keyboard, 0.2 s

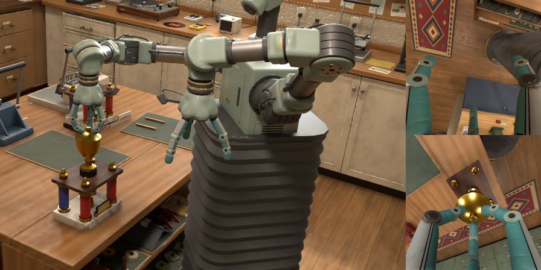R -297 704 1530, 0 100 0, 4 0 -100, 34, tips 0 -25 146, 22 13 146, -21 13 146. L 31 564 1157, 0 100 0, -27 0 96, 142, tips 0 82 147, 71 -41 147, -71 -41 147. Base. Camera 1019, 4 41 91, 100 -9 0

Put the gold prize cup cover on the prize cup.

R> d23 r26 s9 q3 z41 thumb 0 -15 0 index 13 8 0 middle -13 8 0
